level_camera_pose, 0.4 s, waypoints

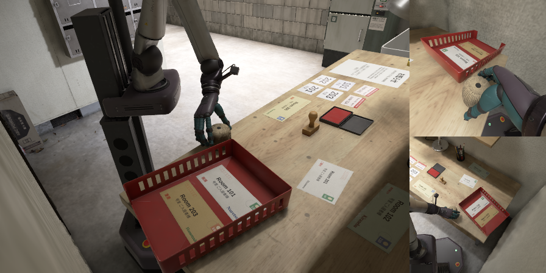R 6 509 736, 32 89 -33, -59 -9 -80, 96, tips 15 -11 123, 21 104 125, 4 105 125, -12 105 122, -28 103 103. Camera 554, -5 57 82, 100 8 0
R501627434532589467441491420096t500500500i500500500m500500500r500500500l500500500

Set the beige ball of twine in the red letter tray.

R501627434532589467441491420061t500521501i500480501m500479500r500479500l501485506
